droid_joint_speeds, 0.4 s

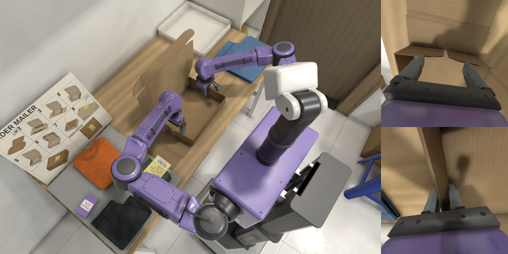R joints 80 60 85 104 -73 -99 71, 490 -292 786, 0 -10 -99, -8 99 -10, 25. L joints 94 16 77 93 -59 -94 19, 462 -13 838, 0 0 -100, 100 7 0, 94. Torso joints 684. Base. Camera 50 340 1867, 30 -34 -89, -77 -64 -1

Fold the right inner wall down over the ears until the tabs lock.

[-0.02, 0.00, -0.01, -0.01, -0.02, 0.04, -0.02, 0.83, 0.00, 0.00, 0.00, 0.00, 0.00, 0.00, 0.00, 0.00, 0.000, 0.000, 0.000, 0.000]
